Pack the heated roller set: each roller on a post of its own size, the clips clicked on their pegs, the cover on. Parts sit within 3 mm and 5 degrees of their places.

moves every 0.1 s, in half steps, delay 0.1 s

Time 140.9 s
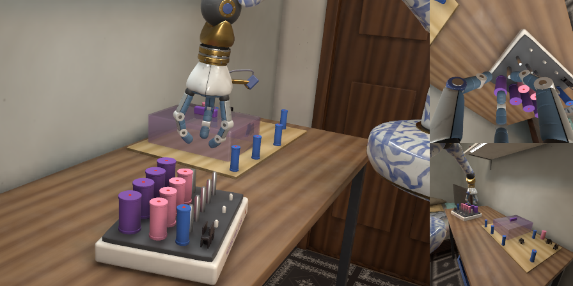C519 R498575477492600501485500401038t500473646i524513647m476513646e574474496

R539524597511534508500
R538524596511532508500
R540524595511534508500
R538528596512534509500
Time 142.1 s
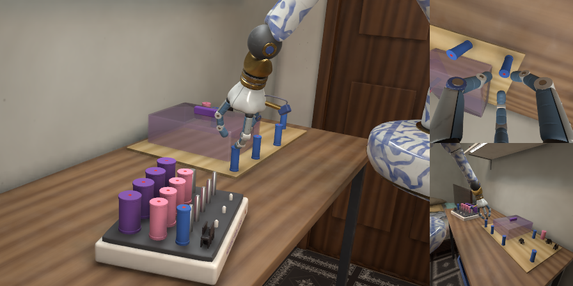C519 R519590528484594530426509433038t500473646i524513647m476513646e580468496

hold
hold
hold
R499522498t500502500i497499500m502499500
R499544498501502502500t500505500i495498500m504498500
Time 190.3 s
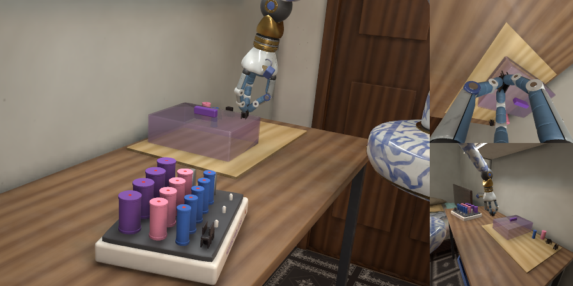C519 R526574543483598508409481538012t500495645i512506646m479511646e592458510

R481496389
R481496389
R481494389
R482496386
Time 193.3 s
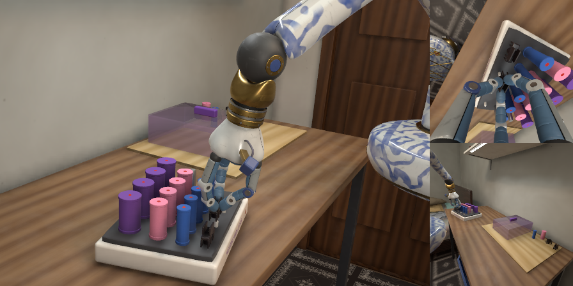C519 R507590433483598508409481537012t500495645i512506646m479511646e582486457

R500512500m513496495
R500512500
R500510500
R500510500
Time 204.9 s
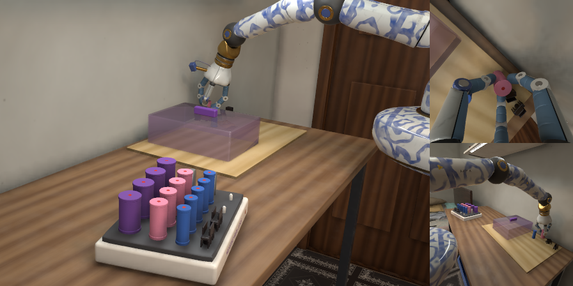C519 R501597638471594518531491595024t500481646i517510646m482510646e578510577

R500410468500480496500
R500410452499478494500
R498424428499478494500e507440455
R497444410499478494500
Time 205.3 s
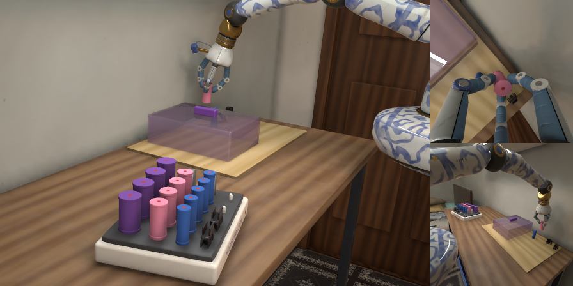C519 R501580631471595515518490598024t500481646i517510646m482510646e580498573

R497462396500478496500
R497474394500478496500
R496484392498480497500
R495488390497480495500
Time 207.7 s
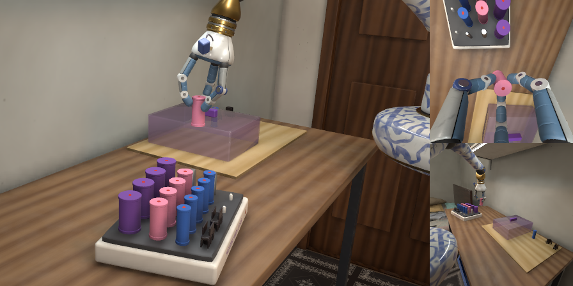C519 R495563496477596486430493571024t500481646i517510646m482510646e587481518

R497528405497478502500
R497536421497478504500i490494496m513491493
R496534445497482504500
R498528464499488503500
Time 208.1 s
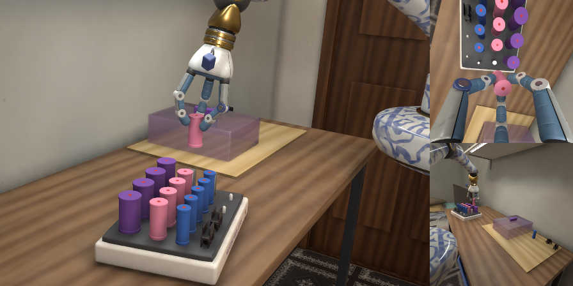C519 R494569476478596481420493559024t500481646i517510646m482510646e584490511

R499516482498494501500
hold
hold
hold
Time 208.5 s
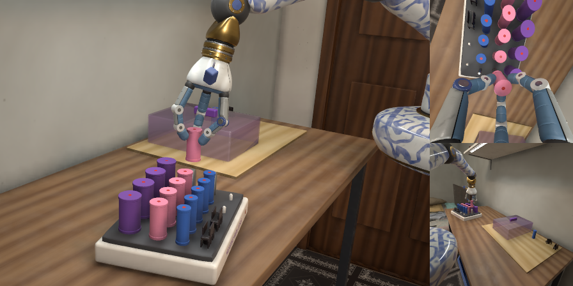C519 R494573471479596480417493555024t500481646i518510646m482510646e582494510

R500500500501500502500
hold
hold
hold
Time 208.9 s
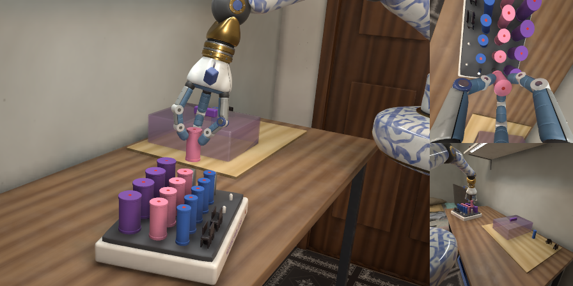C519 R494573471478595480417492555024t500481646i518510646m482510646e583493509

R500512500503500501500
R499526498504500500500
R497532499
R498528501
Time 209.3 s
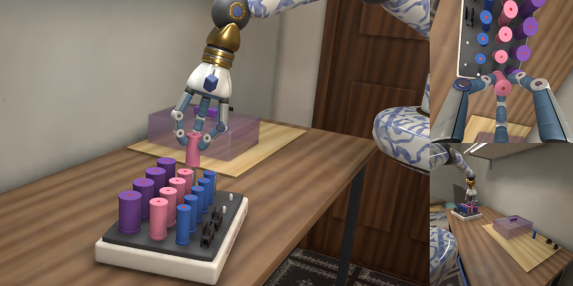C519 R494576470478596482417491554024t500481646i518510646m482510646e582495509

R501532502
R500538500e499516489
R498544501e496522489
R500544500e494522494
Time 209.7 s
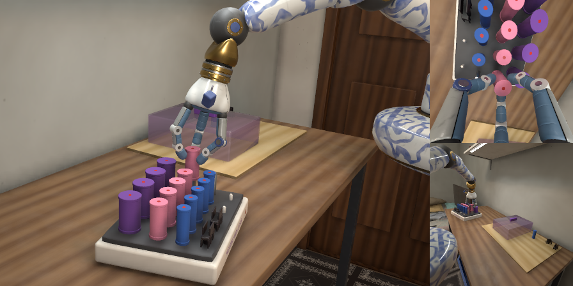C519 R493582471478596482417491555024t500481646i517510646m482510646e581498507

R500536500
R500526500501500502500
R500512500
hold
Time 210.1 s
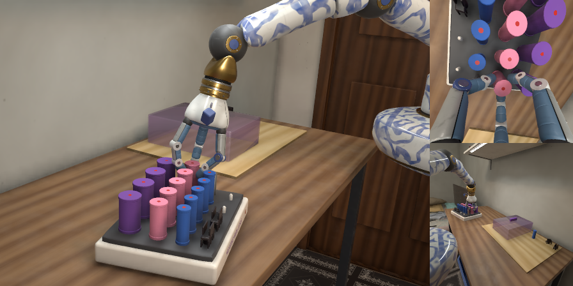C519 R494590471478596482417491554024t500481646i517510646m482510646e580502506

hold
Rt500505498i495497498m507495497
Rt500500501i499500500m501500500
R498500501t500499500i501501500m499500500
Rt500498500i501501500m499501500
R500498500t500498499i502501500m498501500
R500494500t500498500i502501500m498502500
R500484500t500494500i504503500m496503500
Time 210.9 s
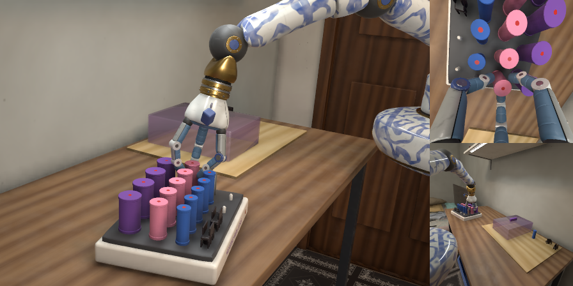C519 R493590471478596482417491554029t500478646i519511646m479511647e580502506

R500472500t500495500i504502500m497502500
R502456503
R502444512
R504438535503500501500
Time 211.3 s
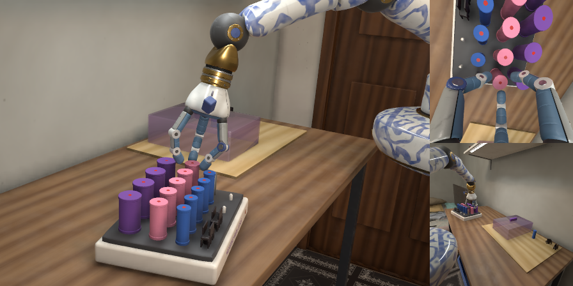C519 R494583471477596482417490554038t500473646i523513646m476513647e581499507

R505446557
R507460581501500502500
R509474601501500502500
R511486609503500501500
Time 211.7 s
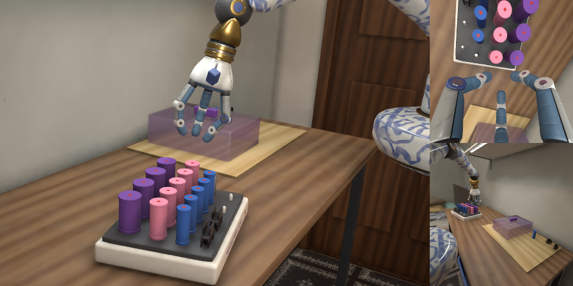C519 R495573484476596483417489554038t500472646i524513646m476513647e584488512

R509496610503502501500
R509504610503502501500
R509506610503500501500
R509506610503500501500
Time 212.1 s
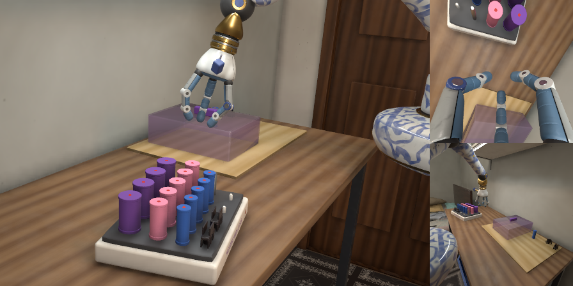C519 R497573507474595485417487554038t500472646i524513646m476513647e587479523

R509504610504500503500
R511504609
R511504609503502501500
R511506609503502501500
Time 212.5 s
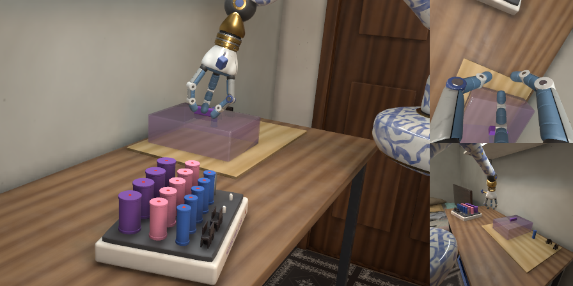C519 R499574530473595486417484554038t500472646i524513646m476513647e588475535

R509506610
R509504610503500501500
R509504610503500501500
R510504607502500503500
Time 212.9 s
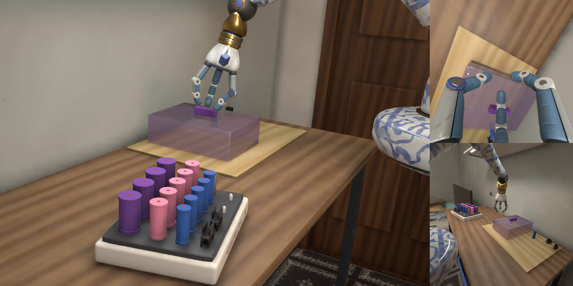C519 R501575553472595488418483554038t500472646i524513646m476513647e588474546

R511506609
R509506610503500501500
R508506608503502501500
R510506607504502503500
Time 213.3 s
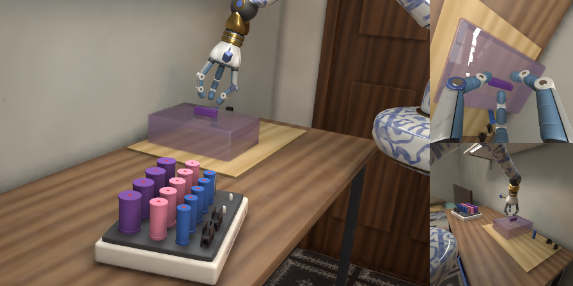C519 R503576575471595489418481554038t500472646i524513646m476513647e589476558

R511506609
R511510609502500503500
R508514608
R510522607504500503500
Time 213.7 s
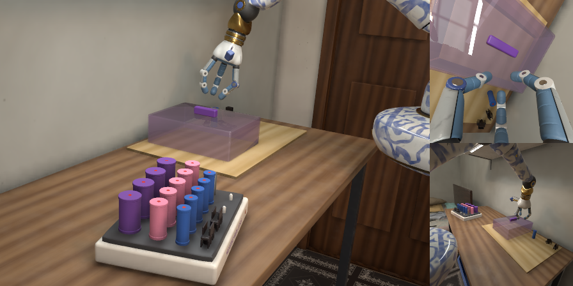C519 R505577595469595490419479554038t500472646i524513646m476513647e589480569

R509530601
R509540589
R506544575502502503500
R504542553
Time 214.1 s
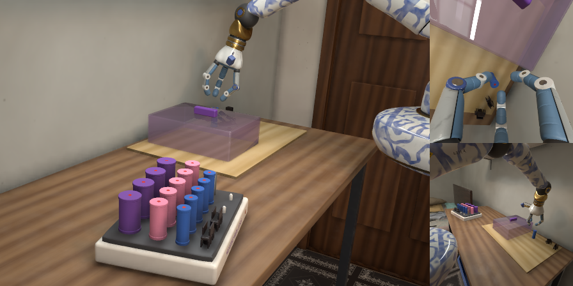C519 R507585618468594491419478554038t500472646i524513646m476513647e589490580

R503530533
R502516515503500501500
R502506503
hold
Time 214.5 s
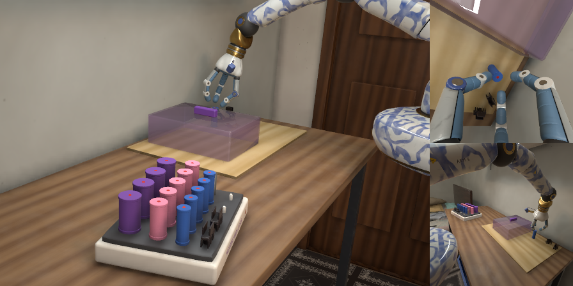C519 R507590624467594492419476554038t500472646i524513646m476513647e588497585

hold
hold
R499522498t500505500i496498500m505498500
R499544498
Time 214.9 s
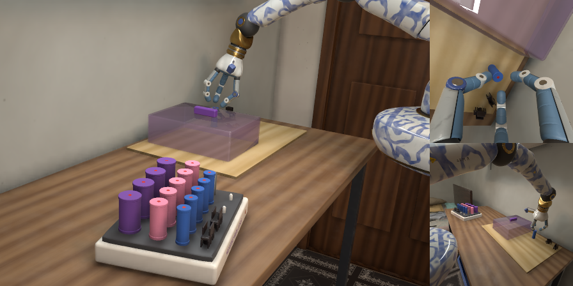C519 R508590624467594493419476554038t500472646i524513646m476513647e588496585

R499548498498500501500
R502536499t500505500i496498500m504497500
R502518499t500505500i496498500m504497500
Ri496498500m504497500
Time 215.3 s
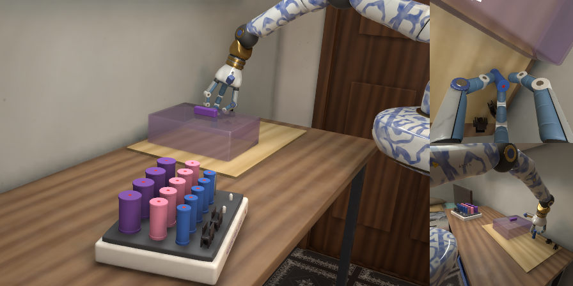C519 R508599623467594492420476554027t500479646i519511646m482511647e587501587

Rt500505500i496498500m505497500
Rt500505500i496498500m505497500
Rt500502499i498498499m503499498
R500500500t500505497i492495496m508496495
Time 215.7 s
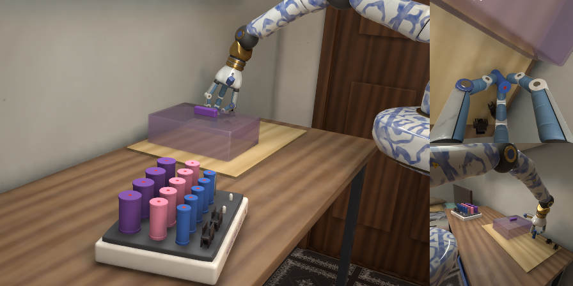C519 R508600623467594492420476554020t500483647i517510647m485509648e587501587

Rt500509495i487492493m513493492
Rt500510495i487493493m513492493
R500496500
R501486497
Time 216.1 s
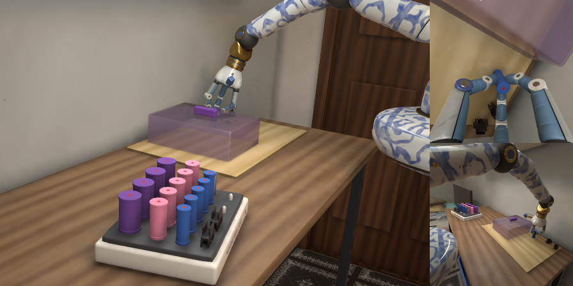C519 R507600623467594492420476554017t500483646i515508646m486508646e587501587

R502470495
R500446488e504462479
R500422484
R501406477
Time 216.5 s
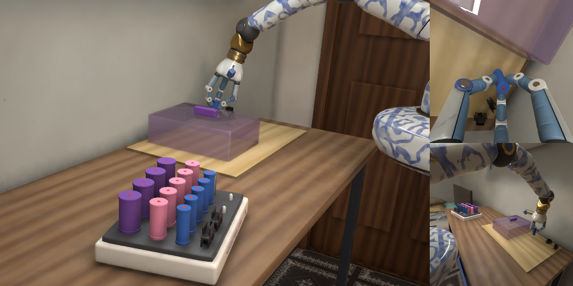C519 R508592622466594492420476554017t500483646i515508646m486508646e588497585

R501400469501500497500
R500412447
R500432422
R498454402
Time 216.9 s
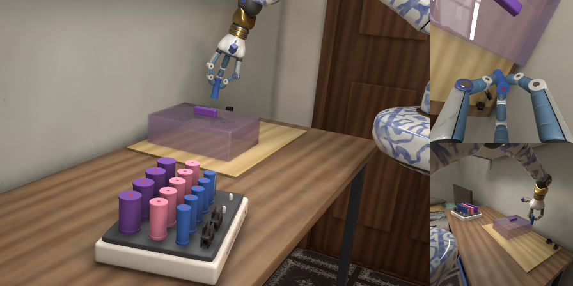C519 R507573613467594493419476554017t500483646i515508646m486508646e591484578

R497472394
R498486391499500498500
R498494391t500510495i489494494m511492493
R498500391
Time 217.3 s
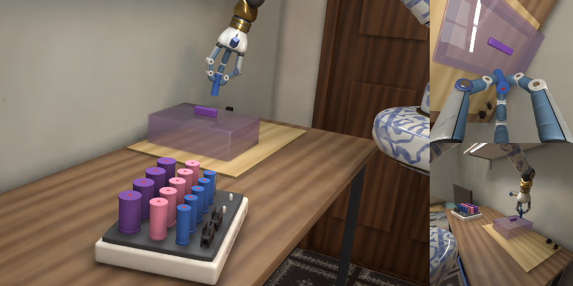C519 R507568594467594493419476554017t500483646i515508646m486508646e594473565

R497502389499500498500
R499502388
R500500390
R500500390
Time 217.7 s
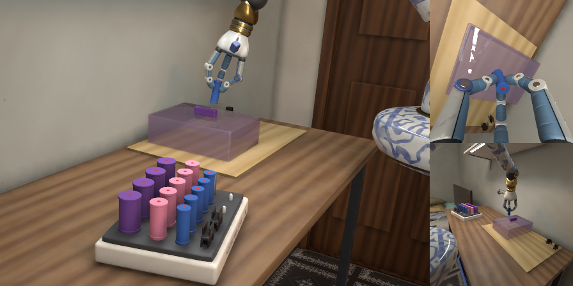C519 R506568571468594493419477554017t500483646i514509645m485508646e595469554

R497500389499500498500
R499502388
R500502390
R500502390i490493495
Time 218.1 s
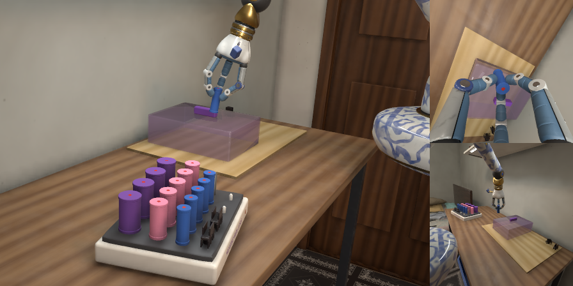C519 R506568548469595493419478554017t500483646i514509645m485507646e595467543

R497500389
R497500389499500498500
R499502388
R500502390
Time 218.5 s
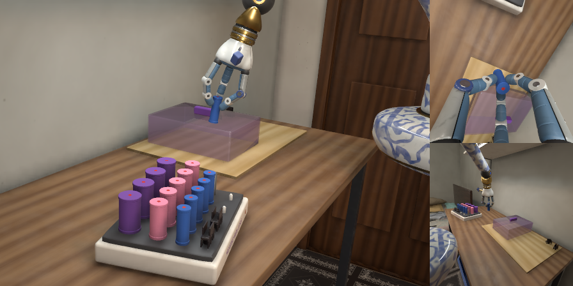C519 R506569522470595493419478554017t500483646i514508646m486507646e596467531

R498502391
R498502391
R499504388
R499504388500500500500e500530436
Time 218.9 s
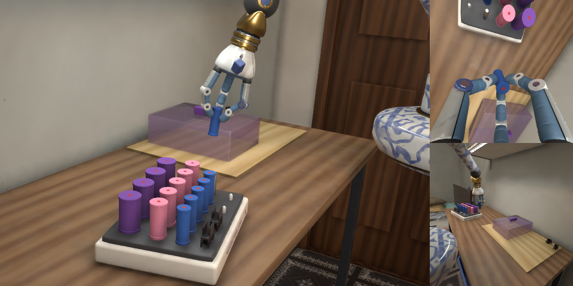C519 R505569502470595493419479554017t500483646i514508646m486507646e595471519

R500506390
R500510399
R501514412500498500500
R499514434
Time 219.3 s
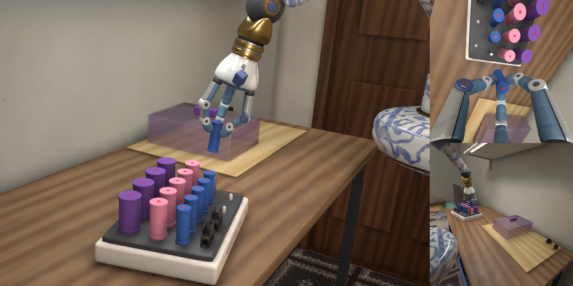C519 R505571480470595493419479554017t500483646i514508646m486507646e595478506

R499510454
R499506478
hold
hold
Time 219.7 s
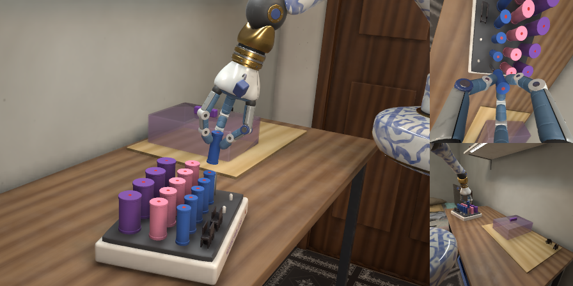C519 R505573469471595493418479554017t500483646i514508646m486507646e594483501

hold
hold
R500502500500500488500
R500506500502500478500
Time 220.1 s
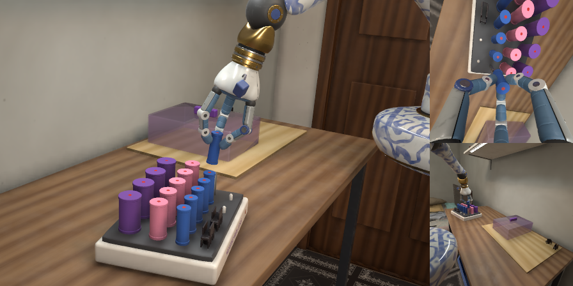C519 R505573469471595493418479554017t500483646i514508646m486507646e594483501

R498512501502500483500
R500516500t500511495i491492495m511493495
R502518499
R500524500
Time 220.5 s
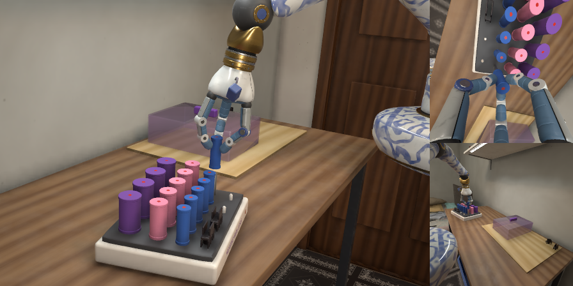C519 R505576469480598494417487554017t500483646i515508646m486508646e589489502

R498532501
R500540500
R500544500
R500544500
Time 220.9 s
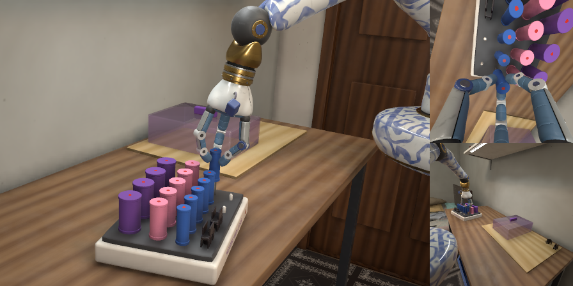C519 R505583469481598494417487554017t500483646i515508646m486508646e588492501

R500536500
R500526500
hold
R500504500
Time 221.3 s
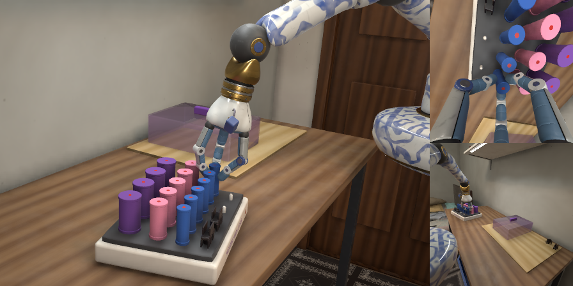C519 R505590469480598494417487554017t500483646i515508646m486508646e587495500

Ri490494495m510492494
hold
Rt500508496i492495496m508494496
R500500500t500503499i497498499m503498499
Rt500499500i501500500m500501500
R500498500t500499500m499501500
Rt500498500i502501500m498501500
R500496500t500498500i502501500m498501500
R500494500t500494500i505503500m494503500
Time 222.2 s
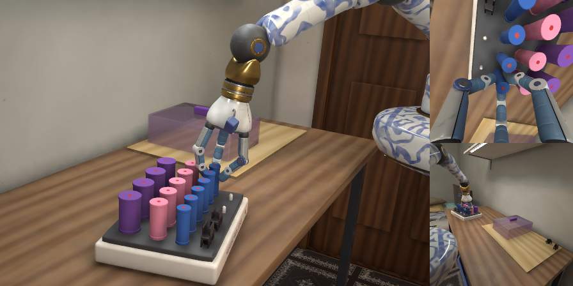C519 R505590469480598494417487554022t500481646i517509646m484509647e587495500

R500484500t500491500i508505500m491505500
R501472502
R500454504503496501500m495503500
R501442513504490500500t500498500
